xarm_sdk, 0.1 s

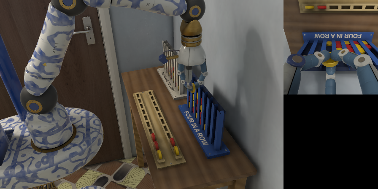R 549 -60 985, 1 0 -100, 50 87 0, 7, tips 0 -10 145, 8 3 144, -14 8 146. Base. Camera 287 -728 1425, 12 83 -54, 98 -20 -9
arm.set_servo_cartesian([548.8, -60.3, 984.5, 180.0, 0.4, 150.1])
arm.set_gripper_position(41)
arm.move_thumb(0.0, -10.0, 144.8)
arm.move_index(7.9, 3.3, 144.5)
arm.move_middle(-13.6, 7.5, 146.4)
base.move(0.0, 0.0, 0.0)

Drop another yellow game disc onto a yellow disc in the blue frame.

arm.set_servo_cartesian([588.5, -64.1, 990.8, 179.9, 0.5, 150.1])
arm.set_gripper_position(0)
arm.move_thumb(0.0, -6.6, 143.1)
arm.move_index(3.5, 4.3, 142.5)
arm.move_middle(-4.6, 0.4, 141.6)
base.move(0.1, 0.0, 0.0)
